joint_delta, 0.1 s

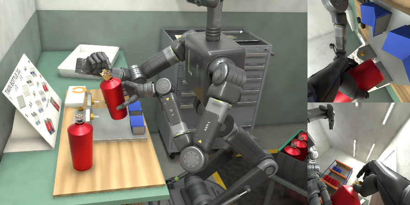R joints 56 9 -28 70 141 -80 -68, 464 35 298, -39 89 -24, -9 22 97, 9, tips 14 29 125, 16 63 125, 6 44 74, -10 40 66, -21 39 60. L joints 29 21 -47 140 -5 -76 -40, 443 51 160, 91 24 -35, -25 97 0, 70, tips 16 0 125, 22 -85 125, 5 -86 126, -12 -87 121, -28 -97 106. Torso joints 249. Base. Camera 554 1194 762, -21 -86 -46, -98 21 5

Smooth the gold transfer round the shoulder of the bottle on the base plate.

R501500502498503495501499t500500500i500501500m500500500r500500500l500501499 L502541515504561550489485t498444489i498530495m500518496r500510499l500502501 B500500500
